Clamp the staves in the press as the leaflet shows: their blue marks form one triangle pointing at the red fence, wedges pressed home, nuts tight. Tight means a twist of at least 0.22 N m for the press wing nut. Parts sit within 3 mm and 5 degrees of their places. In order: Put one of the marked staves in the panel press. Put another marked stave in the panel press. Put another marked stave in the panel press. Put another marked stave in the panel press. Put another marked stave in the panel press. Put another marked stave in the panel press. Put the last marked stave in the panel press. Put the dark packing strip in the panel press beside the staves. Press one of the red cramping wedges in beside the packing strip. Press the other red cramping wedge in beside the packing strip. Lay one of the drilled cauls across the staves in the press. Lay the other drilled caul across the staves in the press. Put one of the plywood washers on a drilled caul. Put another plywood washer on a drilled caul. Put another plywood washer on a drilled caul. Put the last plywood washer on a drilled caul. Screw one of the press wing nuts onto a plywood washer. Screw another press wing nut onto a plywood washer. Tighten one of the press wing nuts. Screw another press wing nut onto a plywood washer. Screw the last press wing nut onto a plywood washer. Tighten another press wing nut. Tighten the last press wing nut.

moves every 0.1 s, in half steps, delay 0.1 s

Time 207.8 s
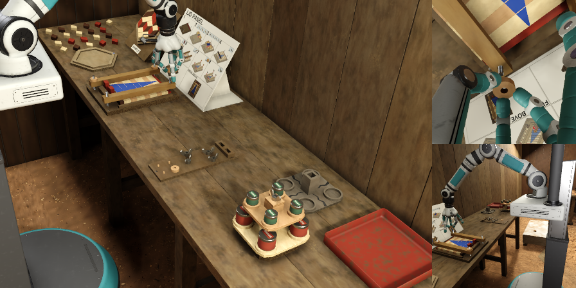C534 R465724716506600505586492551022t500481646i589471645m512516647r488514646l411471645e408597653

Ri501499500
hold
R499498496
hold
R501498496
hold
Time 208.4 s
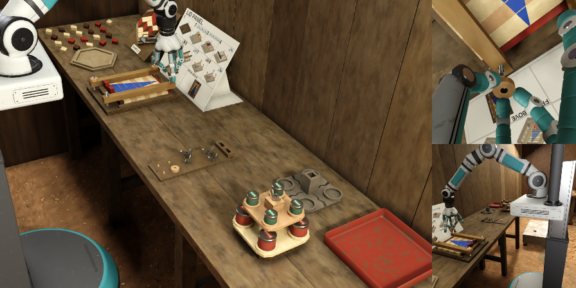C534 R465724715506600505586492550022t500481646i591470645m512516647r489514646l410471644e408597653

R499498496
hold
R498508498500500498500
R498528498497500496500
R497536496497500496500
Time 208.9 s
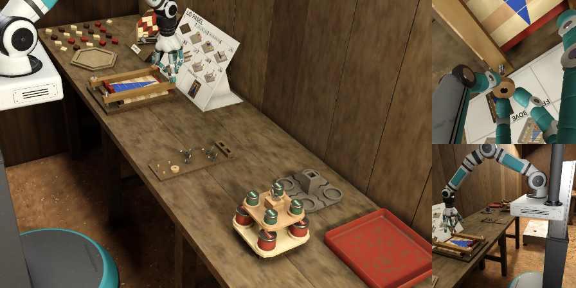C534 R465726715507600505586491551022t500481646i590470645m512516647r489514646l410471644e409598654

R499530496
R500518498
hold
hold
